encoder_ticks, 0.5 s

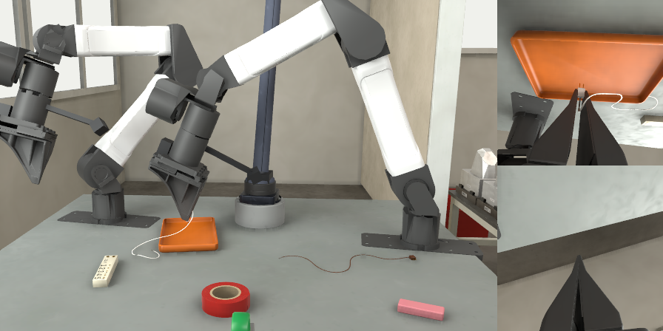R joints -48 -44 135 68 82 28, 182 -369 961, 34 -17 -93, 91 29 28, 0. L joints 83 22 97 38 92 1, 112 -113 891, 7 -39 -92, 99 15 2, 7. Camera 921 181 1160, -96 -21 -20, -22 98 1
1504,1552,3586,2819,2982,2369,0,2996,2296,3156,2478,3091,2064,7

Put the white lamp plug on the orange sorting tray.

1504,1552,3586,2819,2982,2369,0,2997,2296,3172,2464,3091,2065,6
